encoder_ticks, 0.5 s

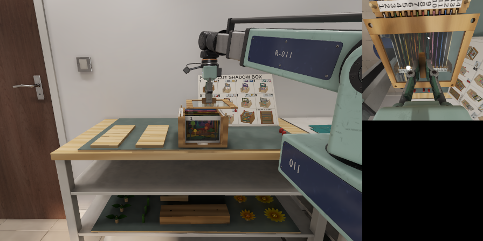R joints 70 101 65 65 0 -101 -68, 246 -545 985, -1 0 -100, -3 -100 0, 13. Torso joints 612. Base. Camera 371 268 1108, -1 -97 -25, -100 1 -1
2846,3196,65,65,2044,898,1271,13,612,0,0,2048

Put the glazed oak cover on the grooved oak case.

2813,3182,70,70,2048,912,1304,0,612,0,0,2048
